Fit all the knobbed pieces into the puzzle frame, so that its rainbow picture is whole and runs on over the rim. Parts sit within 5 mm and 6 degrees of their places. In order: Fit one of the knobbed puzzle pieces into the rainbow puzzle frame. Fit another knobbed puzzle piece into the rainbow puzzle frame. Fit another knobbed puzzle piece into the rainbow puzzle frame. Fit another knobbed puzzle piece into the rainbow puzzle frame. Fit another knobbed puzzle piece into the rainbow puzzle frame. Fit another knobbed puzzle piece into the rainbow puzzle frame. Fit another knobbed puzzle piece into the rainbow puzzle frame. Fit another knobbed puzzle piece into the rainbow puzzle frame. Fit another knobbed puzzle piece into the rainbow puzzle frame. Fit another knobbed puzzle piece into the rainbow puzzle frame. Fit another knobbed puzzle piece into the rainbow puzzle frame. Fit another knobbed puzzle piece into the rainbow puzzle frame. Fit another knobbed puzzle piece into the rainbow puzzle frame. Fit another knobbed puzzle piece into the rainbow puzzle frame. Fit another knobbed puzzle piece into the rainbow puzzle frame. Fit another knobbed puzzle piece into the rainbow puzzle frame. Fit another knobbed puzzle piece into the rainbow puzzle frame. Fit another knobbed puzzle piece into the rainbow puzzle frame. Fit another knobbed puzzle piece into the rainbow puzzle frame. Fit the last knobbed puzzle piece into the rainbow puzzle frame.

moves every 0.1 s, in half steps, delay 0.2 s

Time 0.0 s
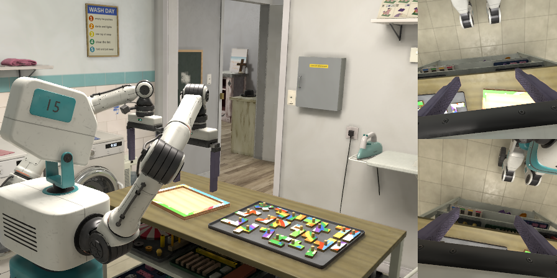C512 R495599560500600500420500560128e478563494 L447604637500600500420500560128e379564625

hold
R500496500 L500496500
R500486500e500486500 L500486500e500486500
R500472500e501470498 L500472500e499468502
R500460500e500458500 L500458500e500458500
R500450500e499456504 L500450500e503458497
R500448500e499456504 L500448500e506460496
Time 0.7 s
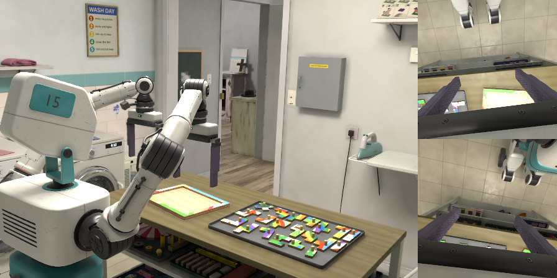C512 R495595560500600500420500560128e478560494 L447600637500600500420500560128e379561625

R500454500e499458502 L500456500e503460499
R500460500e500460500 L500462500e499460502
R500462500e500460500 L500462500e499460502
R500460500e500460500 L500458500e500460500
R500462500e500460500 L500460500e500460500
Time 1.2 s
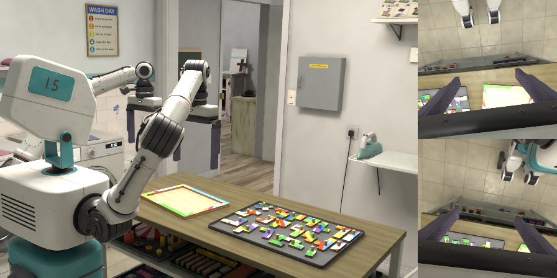C512 R495582560500600500420500560128e478548494 L447587637500600500420500560128e379549624

R500462500e500460500 L500464500e500460500
R500460500e500460500 L500462500e500460500
R500460500e500460500 L500460500e500460500
R500468500e501462496 L500468500e497458503
R500482500e502472494 L500482500e494466504
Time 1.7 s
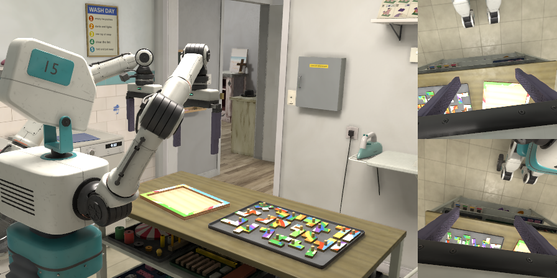C512 R495571560500600500420500560128e478537494 L447576637500600500420500560128e379538624

hold
R500500500
hold
hold
hold
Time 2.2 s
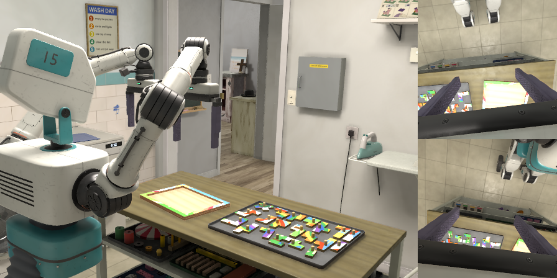C512 R495568560500600500420500560128e478531494 L447572637500600500420500560128e378532625

B503500503
B514500511
B529501524
R503502508 B543501536
L503504510 B552502544
B555502546
